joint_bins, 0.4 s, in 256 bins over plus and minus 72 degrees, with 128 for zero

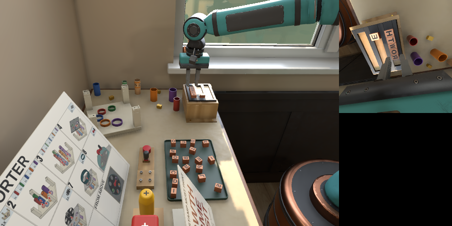R joints 24 12 94 0 74 65, 708 -295 120, 0 0 -100, 100 0 0, 24. Camera 871 588 572, -7 -82 -56, -100 6 3

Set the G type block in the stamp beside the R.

113 124 133 128 126 88 64
